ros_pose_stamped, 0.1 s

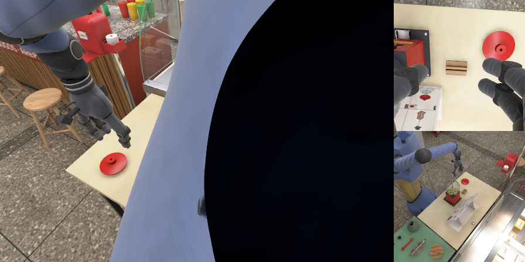R 638 100 277, 4 -2 -100, 25 97 -1, 69, tips 0 -53 177, 15 39 178, -15 37 178. Base. Camera 328 -245 709, 65 18 -74, 24 -97 -2
pose: {position: {x: 0.6383, y: 0.1000, z: 0.2769}, orientation: {x: 0.126, y: 0.992, z: -0.009, w: 0.020}}
gripper: {position: 0.0690}
thumb: {thumb_x: 0.0000, thumb_y: -0.0531, thumb_z: 0.1766}
index: {index_x: 0.0152, index_y: 0.0394, index_z: 0.1784}
middle: {middle_x: -0.0152, middle_y: 0.0373, middle_z: 0.1781}
base: {forward: 0.0000, left: 0.0000, turn_left: 0.000}

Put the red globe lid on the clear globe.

pose: {position: {x: 0.6496, y: 0.1326, z: 0.2347}, orientation: {x: 0.127, y: 0.992, z: 0.000, w: 0.015}}
gripper: {position: 0.0541}
thumb: {thumb_x: 0.0000, thumb_y: -0.0411, thumb_z: 0.1766}
index: {index_x: 0.0152, index_y: 0.0344, index_z: 0.1784}
middle: {middle_x: -0.0152, middle_y: 0.0323, middle_z: 0.1781}
base: {forward: -0.0001, left: 0.0001, turn_left: 0.000}
